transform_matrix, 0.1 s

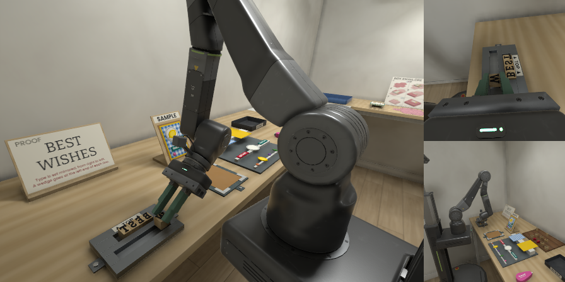R 284 196 47, -15 77 -62, 98 19 0, 24. Base. Camera -80 370 380, 71 -60 -37, -64 -77 4
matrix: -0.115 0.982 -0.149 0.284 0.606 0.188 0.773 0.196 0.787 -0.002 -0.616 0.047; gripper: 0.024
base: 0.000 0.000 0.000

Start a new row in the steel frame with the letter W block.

matrix: -0.115 0.982 -0.149 0.284 0.606 0.188 0.773 0.196 0.787 -0.001 -0.617 0.041; gripper: 0.018
